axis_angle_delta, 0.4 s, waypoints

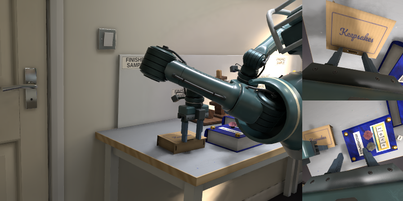R 311 -19 153, 33 -4 -94, -8 -100 1, 60. L 370 144 55, 1 0 -100, -8 -100 0, 60. Base. Camera -401 1024 404, 74 -65 -19, -65 -76 5

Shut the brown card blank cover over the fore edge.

right position: 0.1 0.0 0.1
left position: 0.2 0.7 5.5; rotation: -0.86 0.50 0.07 0.3; gripper: 11.0
base: 0.0 0.0 0.0
